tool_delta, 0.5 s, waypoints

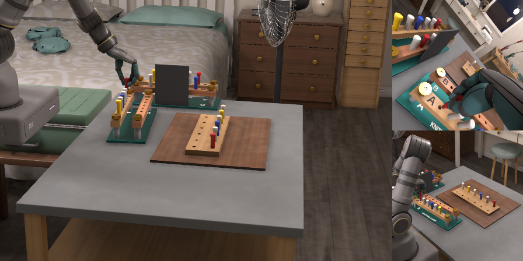R -202 547 1928, -1 100 -1, 100 1 -6, 3, tips 13 32 104, 18 45 105, 4 50 105. Base. Camera 662, 1 34 94, 100 -2 0

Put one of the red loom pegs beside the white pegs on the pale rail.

R502500508500500500497t501510496i499494498m500496499 B500500500
